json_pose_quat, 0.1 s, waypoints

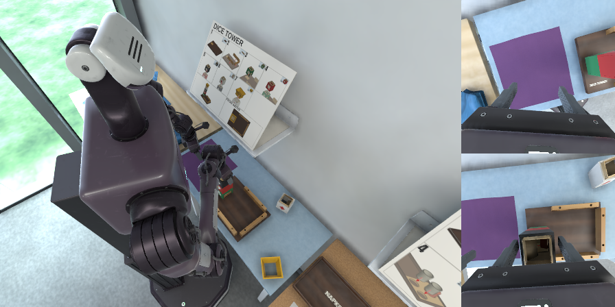R 289 148 170, 21 9 -97, 35 -94 -1, 78. L 213 336 144, 21 0 -98, 0 -100 0, 82. Base. Camera 153 -397 1089, 17 57 -80, 95 -30 -1
{"right": {"position": [0.289, 0.148, 0.170], "rotation": [0.024, -0.977, -0.176, -0.114], "gripper": 0.078}, "left": {"position": [0.213, 0.336, 0.144], "rotation": [0.002, -0.994, 0.002, -0.105], "gripper": 0.082}, "base": [0.000, 0.000, 0.000]}

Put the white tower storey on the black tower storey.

{"right": {"position": [0.288, 0.147, 0.192], "rotation": [0.018, -0.978, -0.177, -0.110], "gripper": 0.082}, "left": {"position": [0.212, 0.336, 0.144], "rotation": [0.003, -0.994, 0.001, -0.107], "gripper": 0.083}}
